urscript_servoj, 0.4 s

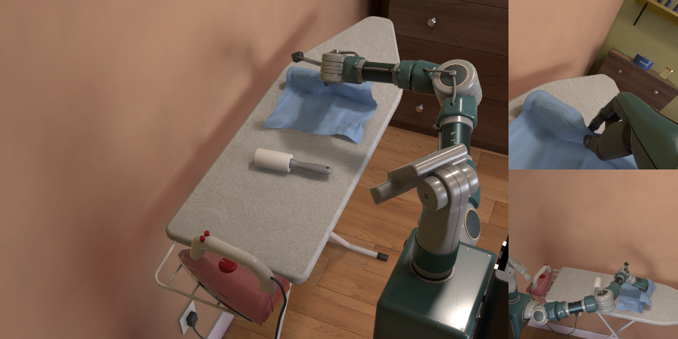R joints -33 113 18 80 57 -64 102, 543 -654 955, 25 -22 -94, 13 -96 26, 0, tips 15 37 124, 17 52 125, 6 46 63, -10 43 56, -22 42 51. Torso joints 564. Camera -73 753 2094, 39 -61 -70, -87 -48 -6
servoj([-0.5684, 1.9708, 0.3155, 1.3887, 1.0003, -1.1222, 1.7740])
rq_move(255)
set_thumb([0.015, 0.037, 0.124])
set_index([0.017, 0.052, 0.125])
set_middle([0.006, 0.046, 0.063])
set_ring([-0.010, 0.043, 0.056])
set_little([-0.022, 0.042, 0.051])
set_torso([0.564])

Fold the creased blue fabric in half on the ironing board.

set_thumb([0.016, 0.046, 0.122])
set_index([0.018, 0.045, 0.122])
set_little([-0.021, 0.041, 0.052])
